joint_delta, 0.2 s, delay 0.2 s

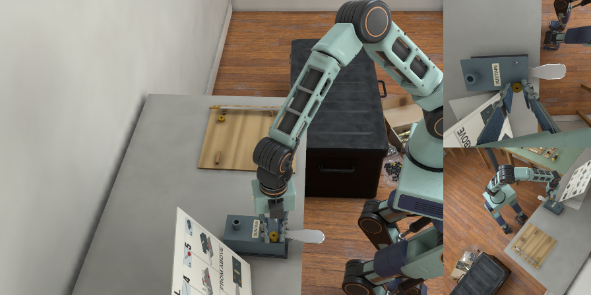R joints -16 37 45 100 149 -55 135, 359 376 908, 0 1 -100, -89 -46 -1, 23. Torso joints 310. Base. Camera 113 1065 1957, 33 -63 -71, -92 -39 -9

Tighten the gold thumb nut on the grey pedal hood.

R560543598502415466155514 B500500500
